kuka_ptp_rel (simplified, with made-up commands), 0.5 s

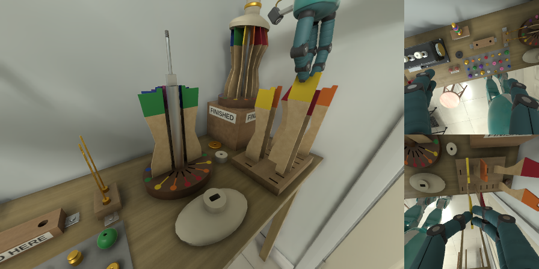R joints 100 83 -79 109 -73 97 -59, 404 -317 1042, -12 -10 -99, 29 -95 6, 0, tips 0 -8 145, 12 8 146, -12 7 146. L joints 93 97 -54 121 -64 102 -39, 340 322 1126, 1 0 -100, 0 -100 0, 126, tips 0 75 145, 12 -74 147, -12 -74 147. Torso joints 473. Base. Head -19 27. Camera 194 -30 1054, 84 -29 -45, -32 -95 0

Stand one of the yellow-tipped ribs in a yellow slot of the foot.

R: PTP_REL {A1 3.43, A2 -7.64, A3 -1.80, A4 -6.40, A5 3.70, A6 0.88, A7 23.60}
R: GRIP(0.4)
L: PTP_REL {A1 0.07, A2 0.01, A3 0.04, A4 0.04, A5 0.04, A6 0.04, A7 0.07}
